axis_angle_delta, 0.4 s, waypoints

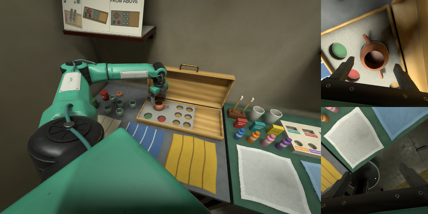R 512 -301 306, 0 0 -100, 0 -100 0, 110. L 535 461 87, -1 0 -100, 100 -6 -1, 90. Base. Head 43 46. Camera 111 55 629, 51 47 -72, 68 -73 0

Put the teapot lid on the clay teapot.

right position: 0.0 0.0 0.0
left position: 0.0 0.1 1.5; rotation: 0.16 0.99 0.03 0.1
base: 0.0 0.0 0.0
